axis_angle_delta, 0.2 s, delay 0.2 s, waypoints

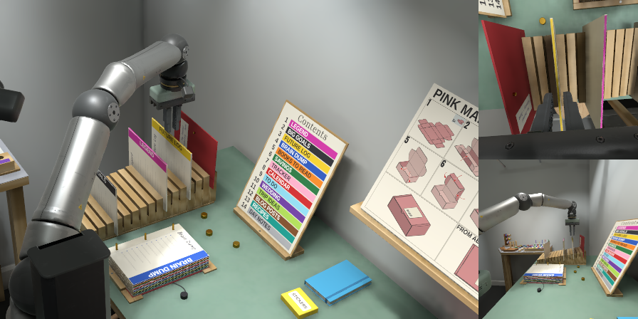R 463 -531 229, 0 1 -100, -1 100 1, 13. Camera -1069 356 1282, 68 -49 -54, -56 -83 6

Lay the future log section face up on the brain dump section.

position: 0.2 0.0 -4.0; rotation: -0.31 -0.93 -0.17 0.3
